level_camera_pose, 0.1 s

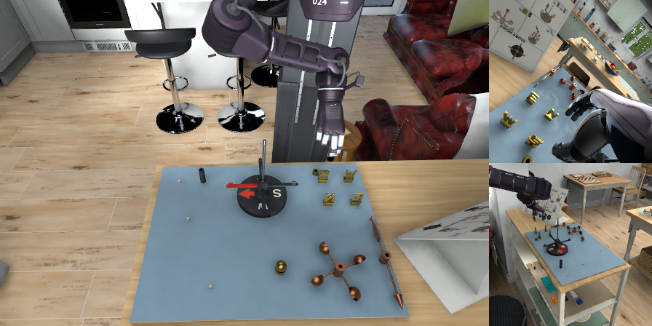R 214 558 561, 0 100 0, 2 0 -100, 44, tips 13 11 105, 20 67 106, 5 67 105, -8 34 55, -18 33 50. Base. Camera 721, -1 74 67, 100 1 0
R554640390500600500502500400044t500500500i500500500m500500500r500500500l500500500 B500500500

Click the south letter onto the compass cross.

R554647390500600500502500400044t500501500m500501500l501500500
